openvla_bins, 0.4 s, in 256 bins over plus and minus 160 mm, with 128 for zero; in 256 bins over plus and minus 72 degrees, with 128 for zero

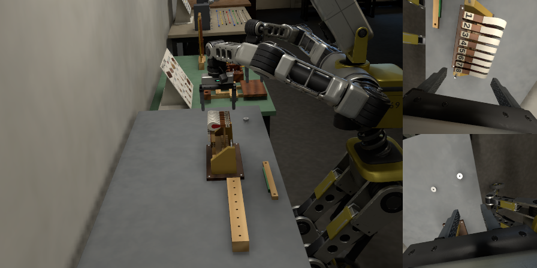R 218 -226 1633, 6 90 44, 100 -4 -4, 48. L 62 -100 1442, 5 90 44, -100 4 3, 100. Base. Camera 1522, -6 -90 -43

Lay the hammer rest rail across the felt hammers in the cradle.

128 128 128 128 128 128 111 139 120 99 128 128 128 231 128 128 128
